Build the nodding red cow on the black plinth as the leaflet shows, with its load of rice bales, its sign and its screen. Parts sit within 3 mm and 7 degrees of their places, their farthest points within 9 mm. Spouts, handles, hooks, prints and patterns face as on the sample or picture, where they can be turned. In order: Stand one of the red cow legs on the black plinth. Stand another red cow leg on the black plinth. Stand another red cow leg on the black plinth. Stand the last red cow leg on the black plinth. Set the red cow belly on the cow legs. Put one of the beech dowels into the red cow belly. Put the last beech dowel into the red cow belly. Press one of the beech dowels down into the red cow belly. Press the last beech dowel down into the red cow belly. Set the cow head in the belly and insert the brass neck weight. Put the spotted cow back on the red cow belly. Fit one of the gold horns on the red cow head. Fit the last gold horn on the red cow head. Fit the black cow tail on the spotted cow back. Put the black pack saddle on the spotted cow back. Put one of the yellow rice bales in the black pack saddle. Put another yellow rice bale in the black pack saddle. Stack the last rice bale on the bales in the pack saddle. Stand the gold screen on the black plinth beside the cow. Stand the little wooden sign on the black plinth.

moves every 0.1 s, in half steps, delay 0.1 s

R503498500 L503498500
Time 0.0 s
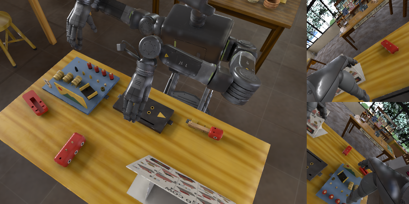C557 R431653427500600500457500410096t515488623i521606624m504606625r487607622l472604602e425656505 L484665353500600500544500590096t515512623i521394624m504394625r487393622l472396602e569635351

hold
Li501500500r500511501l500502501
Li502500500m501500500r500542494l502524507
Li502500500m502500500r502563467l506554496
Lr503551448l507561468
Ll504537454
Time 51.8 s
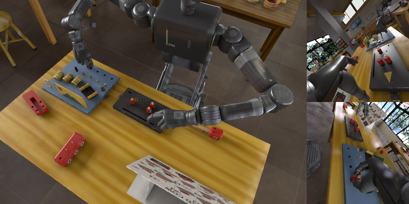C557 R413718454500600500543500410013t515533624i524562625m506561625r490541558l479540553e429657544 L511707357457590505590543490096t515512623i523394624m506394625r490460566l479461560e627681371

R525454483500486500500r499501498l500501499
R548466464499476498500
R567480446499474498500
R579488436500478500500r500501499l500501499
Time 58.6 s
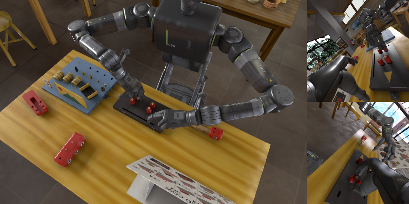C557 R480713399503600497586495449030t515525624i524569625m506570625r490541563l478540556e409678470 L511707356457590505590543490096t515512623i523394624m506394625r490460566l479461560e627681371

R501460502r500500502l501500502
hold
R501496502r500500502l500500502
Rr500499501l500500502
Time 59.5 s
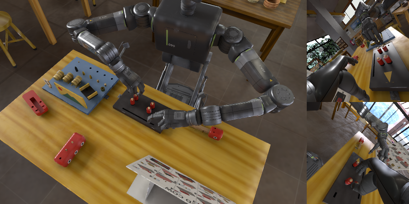C557 R480706399503600497586495449035t532531624i525584626m506578628r490539570l478539560e409676469 L511707356457590505590543490096t515512623i523394624m506394625r490460566l479461560e627681371

Rt521560457i501545476m498564476r493595531l483565536
Rt496549461i500524482m498541476r494589501l482580509
Rt485528480i500509492m499516486r499556478l485559486
Rt489510495i500497503m500504496r500519485
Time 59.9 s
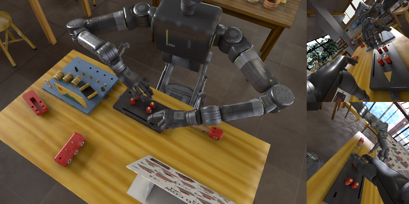C557 R480706399503600497586495449031t565598577i526638602m505649606r482632609l461609597e409676469 L511707356457590505590543490096t515512623i523394624m506394625r490460566l479461560e627681371

Rt497496507i498460519m500481513r501496502l498504496
Rt497482517i495415504m500424519r503446520l502482512
Rt488472522i495412462m501394483r506404496l512438512
Rt478472518i497446445m501416447r507410455l519420479
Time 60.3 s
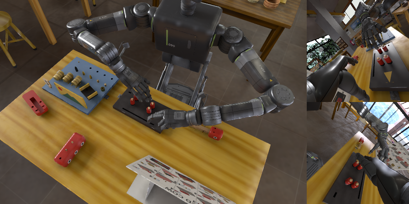C557 R480706399503600497586495449000t557591588i522574616m504600626r485608619l460609596e409676469 L511707356457590505590543490096t515512623i523394624m506394625r490460566l479461560e627681371

Rt481478513r501451442l516441455
Rt489490504r501491460l509479457
Rt497495502i500501496m500499493r501501486l503499480
Rt498498500m500501494r500501495l500501494
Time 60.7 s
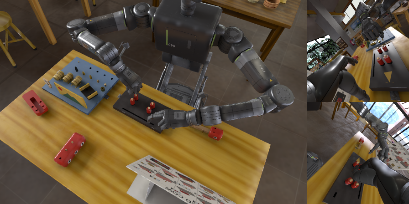C557 R480706399503600497586495449000t536567602i521542564m506539569r490538560l478537556e409676469 L511707356457590505590543490096t515512623i523394624m506394625r490460566l479461560e627681371

R500496503500504500500i500500499
R500490503500512500500t499499499
R501488502500522497500t498500499
R501494502500532497500t500500499l501500500
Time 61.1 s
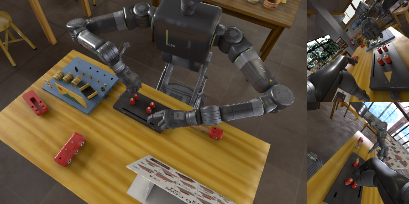C557 R480705399503600497583495444000t535565602i521542564m506540564r490538559l478537555e408676471 L511707356457590505590543490096t515512623i523394624m506394625r490460566l479461560e627681371

R500500500502538496500e496488514
R502504499503540497500
R502506499502540496500
R502510499502540496500
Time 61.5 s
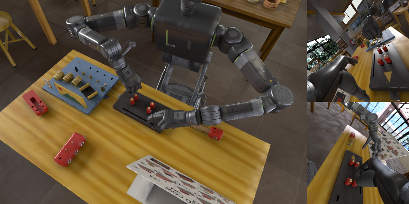C557 R480705399505600497565495424000t535565602i521542563m506540564r490538559l478537555e407674473 L511707356457590505590543490096t515512623i523394624m506394625r490460566l479461560e627681371

R502514499502542496500
R503516497503542497500
R505518496503540497500
R505520496502540496500
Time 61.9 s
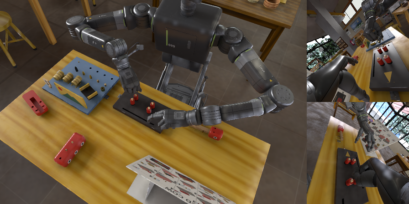C557 R480709398507600497539495408000t535565602i521542563m506540564r490538559l478537555e408675472 L511707356457590505590543490096t515512623i523394624m506394625r490460566l479461560e627681371

R505522496502540496500
R503522497503540497500
R503520497503542497500
R503516497502542496500
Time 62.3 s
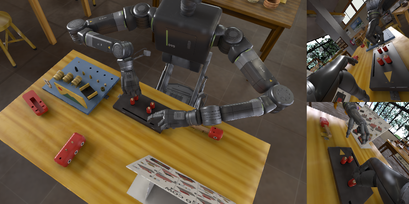C557 R481714397508600497512496401000t535565602i521542563m506540564r490538559l478537555e409679467 L511707356457590505590543490096t515512623i523394624m506394625r490460566l479461560e627681371

R503514497502540496500
R503512500503540497500
R503508500503542497500e516506459
R503506500503542497500
